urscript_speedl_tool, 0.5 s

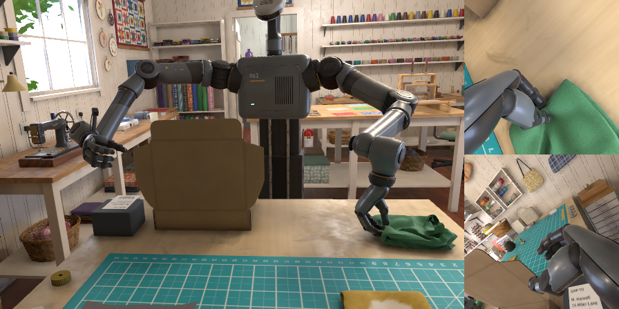R -353 234 1024, 93 25 -27, -28 0 -96, 45, tips 17 16 124, 26 77 125, 6 78 124, -15 77 121. L 391 453 904, 46 88 -10, 86 -47 -17, 1, tips 16 -34 125, 24 -51 125, 6 -52 126, -13 -48 121. Base. Camera 470, -1 24 97, 100 4 0

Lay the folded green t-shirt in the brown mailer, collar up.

speedl(in_tool([0.000, -0.001, -0.001, 0.00, 0.00, 0.00]), a=5) # right
rq_move(136) # right
set_thumb([0.000, 0.000, 0.000]) # right
set_index([0.000, 0.000, 0.000]) # right
set_middle([0.000, 0.000, 0.000]) # right
set_ring([0.000, 0.000, 0.000]) # right
speedl(in_tool([0.001, 0.014, -0.020, 0.02, 0.00, -0.01]), a=5) # left
rq_move(255) # left
set_thumb([0.000, 0.000, 0.000]) # left
set_index([0.000, 0.002, 0.000]) # left
set_middle([0.000, 0.000, 0.000]) # left
set_ring([0.000, 0.000, 0.000]) # left
set_base([0.000, 0.000, 0.000])
